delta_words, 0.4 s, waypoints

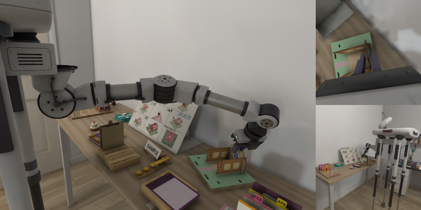R 346 388 694, -10 85 52, 98 -1 20, 17. Base. Camera 1301, 1 29 96, 100 -4 0

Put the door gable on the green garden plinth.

R left 6 up 47 ccw 1
